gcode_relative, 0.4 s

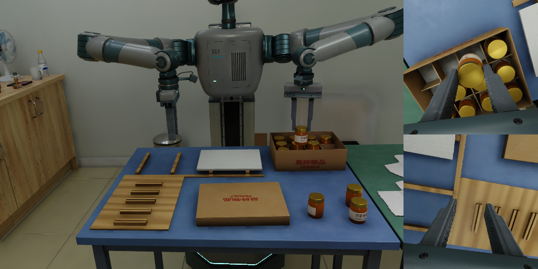R 545 -187 185, 0 0 -100, 100 4 0, 47. L 419 276 161, 0 0 -100, -22 -98 0, 42. Base. Camera 1677 62 603, -93 -12 -35, -11 99 -5

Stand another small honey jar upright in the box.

T2 G91 G1 X0.5 Y-0.2 Z-35.3 A0.0 B0.0 C0.0 S29.5
